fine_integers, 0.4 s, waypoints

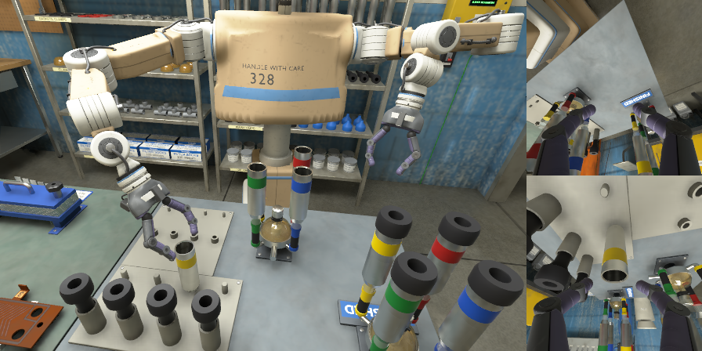R 506 -248 906, 24 52 -82, -91 42 0, 63, tips 0 -40 146, 0 40 146. L 343 249 1001, 27 -22 -94, 65 76 0, 54, tips 0 36 146, 0 -35 147. Base. Camera 950 -104 1357, -84 5 -54, 4 100 3
50573,-24845,90609,-13980,21872,4428,6312,0,-3976,14594,0,3996,14626,34257,24886,100075,9637,26309,-1681,5412,0,3556,14557,0,-3517,14653,0,0,0

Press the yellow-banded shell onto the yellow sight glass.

50511,-24815,88536,-13975,21877,4425,5201,0,-3476,14594,0,3496,14626,34264,24886,100065,9638,26311,-1675,5432,0,3626,14542,0,-3554,14660,21,-9,1
